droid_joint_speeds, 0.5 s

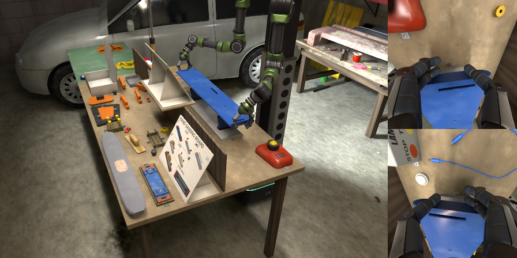R joints 43 -6 102 41 -71 124, 426 -420 139, 11 11 -99, -98 -15 -13, 44, tips 0 -31 145, 12 30 147, -12 30 146. L joints 46 -4 99 42 -73 122, 425 443 139, 11 -11 -99, 98 -15 13, 44, tips 0 31 146, 12 -30 146, -12 -30 147. Torso joints 812. Base. Camera 1306 1803 1154, -33 -77 -54, -92 40 -1

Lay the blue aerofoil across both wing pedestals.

[0.00, 0.00, -0.04, 0.01, 0.03, -0.03, 0.62, 0.000, 0.000, 0.000, 0.000, 0.000, 0.000, 0.000, 0.000, 0.000, 0.00, 0.00, -0.04, 0.01, 0.03, -0.03, 0.62, 0.000, 0.000, 0.000, 0.000, 0.000, 0.000, 0.000, 0.000, 0.000, 0.000, 0.000, 0.000, 0.000]
